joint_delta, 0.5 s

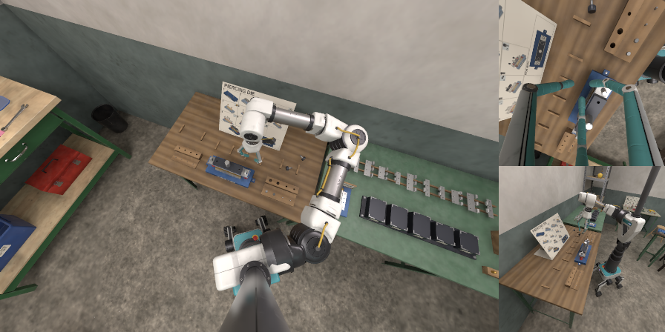R joints 112 44 -85 109 -81 101 109, 480 -129 186, 11 -5 -99, -73 68 -11, 36, tips 0 -25 199, 21 13 200, -21 12 199. Torso joints 260. Base. Camera 136 -21 939, 36 -9 -93, -26 -97 0

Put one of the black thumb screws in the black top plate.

R472702473625391466369501t500500500i500500500m500500500 B500500500
